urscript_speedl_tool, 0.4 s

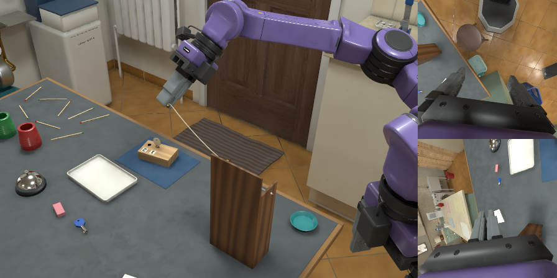R -87 489 808, -62 70 -36, 45 69 57, 8. L 223 475 358, 0 100 0, 22 0 -98, 94. Camera 1672, 0 59 81, 100 -1 0

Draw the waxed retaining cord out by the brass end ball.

speedl(in_tool([-0.005, -0.013, 0.008, 0.00, 0.00, 0.00]), a=5) # right
rq_move(254) # right
speedl(in_tool([0.000, 0.000, 0.000, 0.00, 0.00, 0.00]), a=5) # left
rq_move(0) # left
